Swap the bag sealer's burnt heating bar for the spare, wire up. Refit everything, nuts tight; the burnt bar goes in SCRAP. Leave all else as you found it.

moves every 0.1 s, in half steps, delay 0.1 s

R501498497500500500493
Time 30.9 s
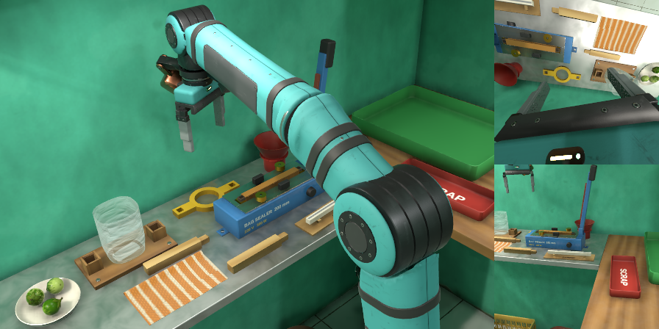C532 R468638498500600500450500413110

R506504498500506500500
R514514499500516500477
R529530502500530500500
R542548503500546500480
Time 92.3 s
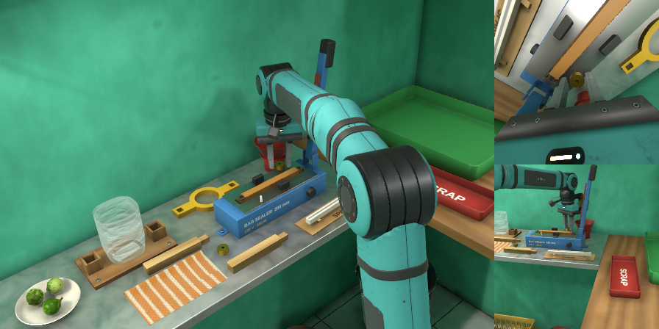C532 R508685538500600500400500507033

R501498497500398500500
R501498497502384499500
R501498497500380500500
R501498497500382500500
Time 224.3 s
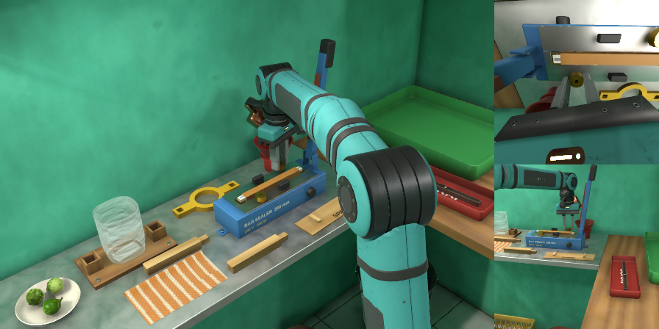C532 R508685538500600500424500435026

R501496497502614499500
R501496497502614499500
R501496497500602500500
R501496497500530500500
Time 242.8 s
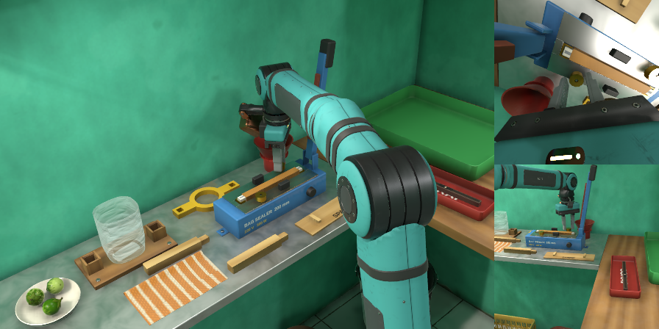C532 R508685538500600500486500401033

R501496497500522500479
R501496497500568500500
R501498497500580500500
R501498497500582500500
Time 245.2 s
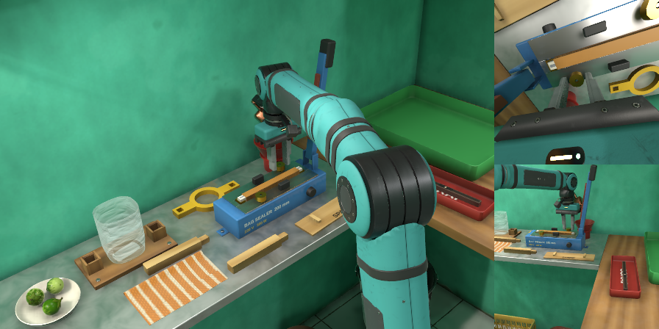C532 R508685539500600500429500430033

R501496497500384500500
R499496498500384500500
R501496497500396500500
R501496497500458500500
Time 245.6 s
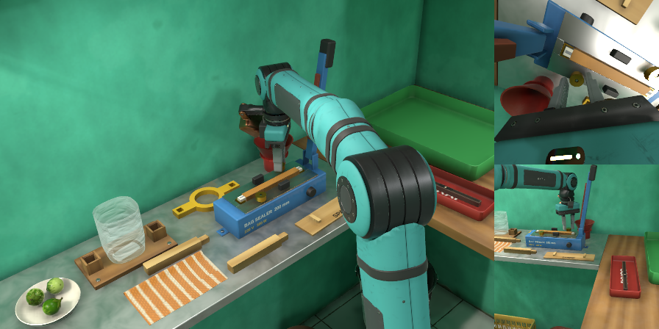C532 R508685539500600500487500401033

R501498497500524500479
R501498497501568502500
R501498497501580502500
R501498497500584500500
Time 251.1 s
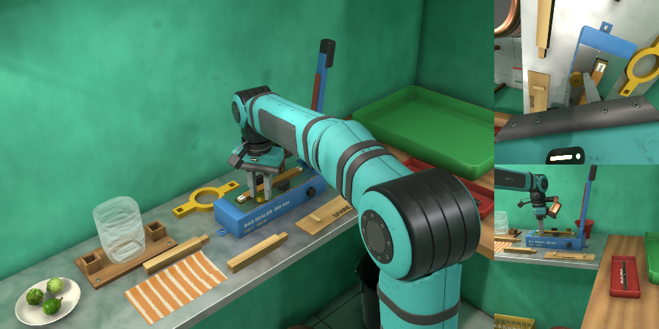C532 R495685506500600500408500540026

R499496498500508500500
hold
hold
hold
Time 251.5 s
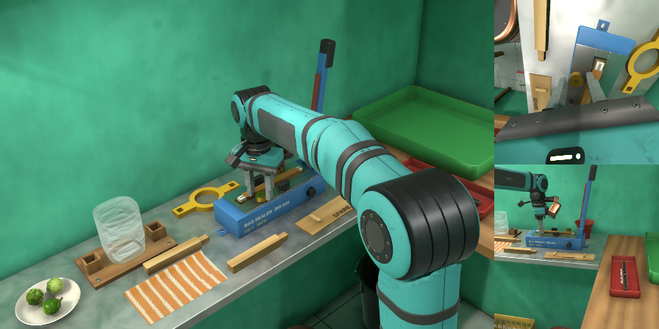C532 R495684506500600500410500544037

hold
R501476497
R503452492503498501506
R510422477508486499500
R520406453513472495513
R531414421520452492500
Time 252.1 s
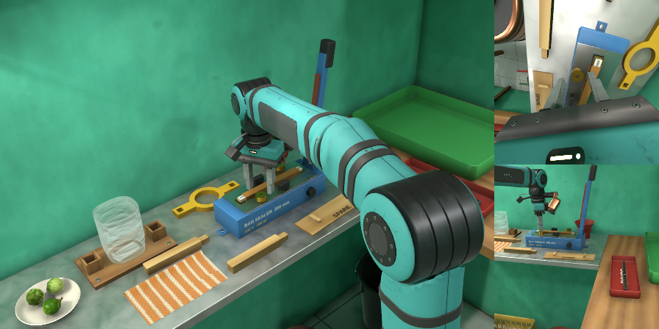C532 R496677505500600501409499542043

R541434398529436493513
R546450383535428495500
R545454384536428499508
R537460397530436501500
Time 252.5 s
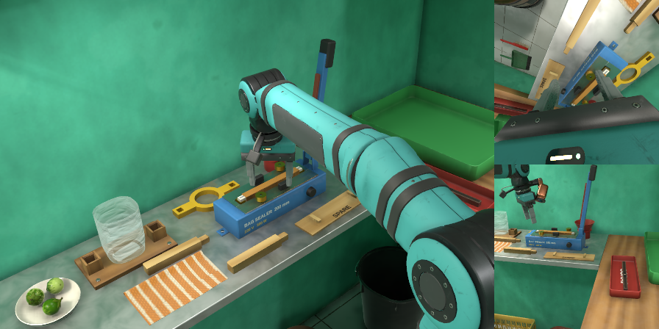C532 R503664488500598518400499506069

R528466414525446503503
R521474438519460503500
R515482457512472504500
R508490477
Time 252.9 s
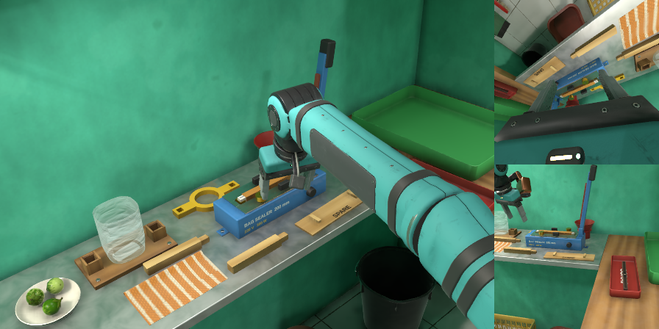C532 R509657471488593535406500467080

hold
hold
hold
hold
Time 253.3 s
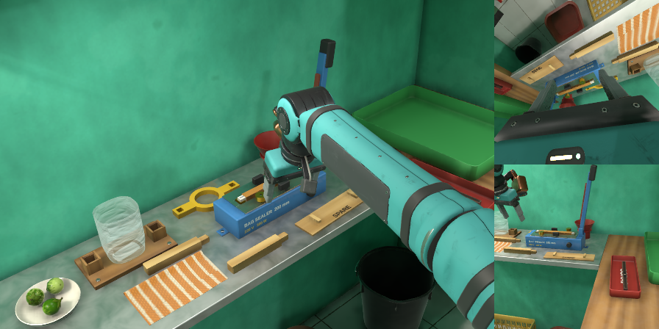C532 R510656469486593535407500463080

hold
R504498499
hold
hold
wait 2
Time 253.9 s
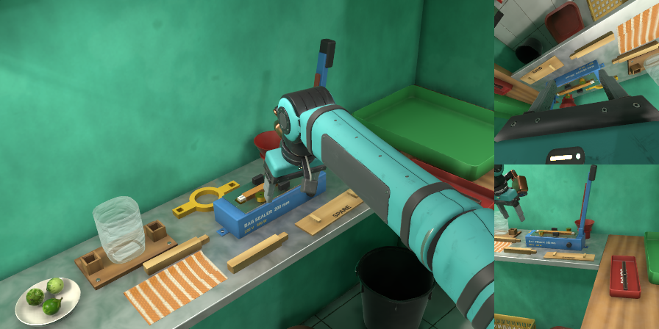C532 R510656469486593535407500464080

hold
hold
hold
hold
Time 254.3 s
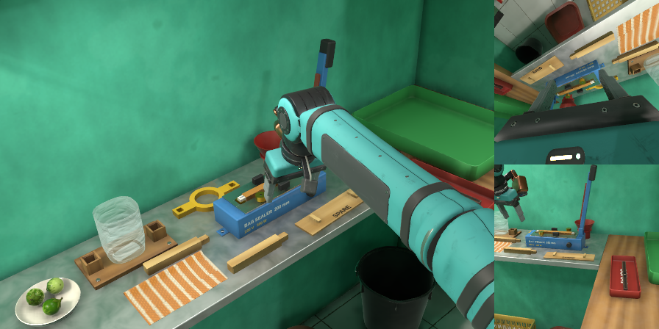C532 R510657469486593535407500464080

hold
hold
hold
hold
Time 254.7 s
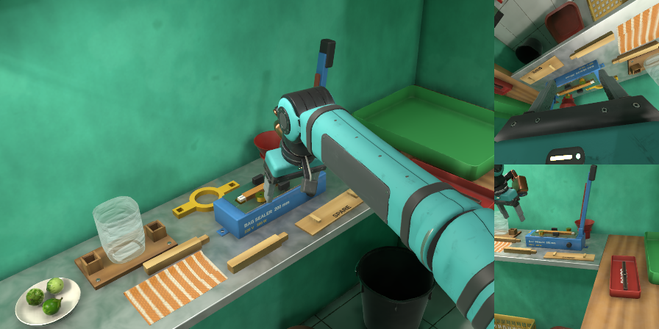C532 R510657469486593535407500464080

done
